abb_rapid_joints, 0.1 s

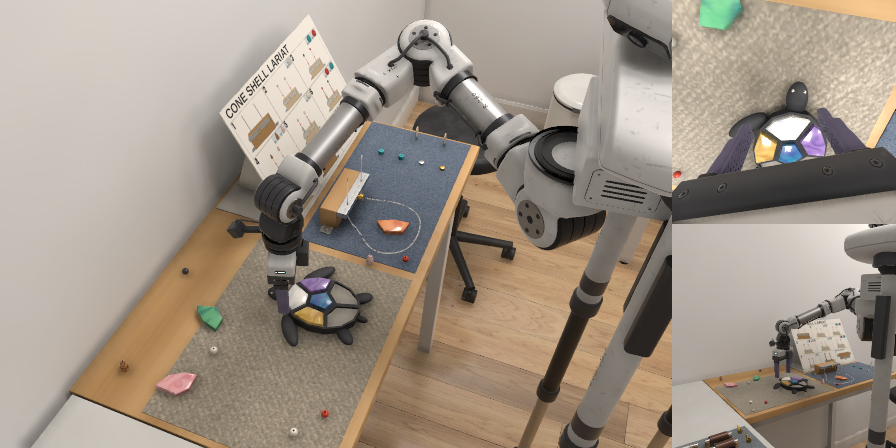R joints 48 106 -107 117 -83 68 51, 673 54 52, 0 0 -100, 25 -97 0, 83. Torso joints 641. Base. Camera 351 832 1040, 20 -69 -70, -96 -28 0
MoveAbsJ [47.6,105.7,-107.4,116.7,-83.2,67.7,50.8], vmax, fine, tool0;
g_MoveTo 83.0;
Set_torso [641.3];
Set_base [0.0,0.0,0.0];

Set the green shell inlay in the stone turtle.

MoveAbsJ [43.0,104.4,-106.6,109.8,-81.6,69.8,40.2], vmax, fine, tool0;
Set_base [-0.1,0.0,0.0];
